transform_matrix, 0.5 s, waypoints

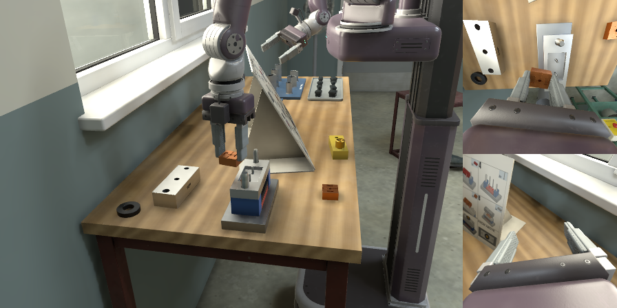R 349 -223 201, 68 59 -44, 73 -62 30, 94. L 318 498 133, 0 0 -100, -98 21 0, 40. Base. Camera 104 1225 471, 26 -87 -41, -96 -26 -6
right matrix: 0.097 0.728 0.679 0.349 0.520 -0.619 0.589 -0.223 0.848 0.296 -0.439 0.201; gripper: 0.094
left matrix: -0.209 -0.978 0.001 0.318 -0.978 0.209 0.000 0.498 0.000 -0.001 -1.000 0.133; gripper: 0.040
base: 0.000 0.000 0.000

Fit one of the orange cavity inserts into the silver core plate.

right matrix: 0.096 0.727 0.680 0.348 0.521 -0.619 0.588 -0.222 0.848 0.297 -0.438 0.201
left matrix: 0.011 -1.000 -0.004 0.279 -1.000 -0.011 0.002 0.510 -0.002 0.004 -1.000 0.123; gripper: 0.000
